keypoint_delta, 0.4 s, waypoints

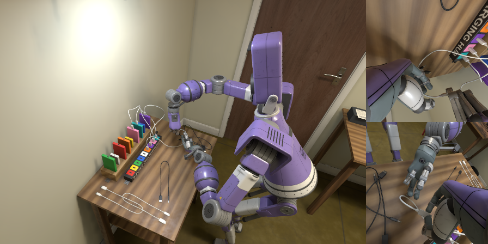R 29 927 967, -6 95 31, 18 32 -93, 1, tips 14 35 106, 19 55 108, 6 45 62, -10 43 56. L 85 934 935, -36 -32 88, 6 -95 -32, 20, tips 15 -30 124, 24 -64 125, 6 -64 125, -10 -40 66. Base. Camera 1049, 5 66 75, 100 -8 0

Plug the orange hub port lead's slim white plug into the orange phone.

R500500500501501496499499504t501506496i501495497m500500500r500499501 L500500500500496499500504501t500500500i500500500m500501500r500500500 B500518500
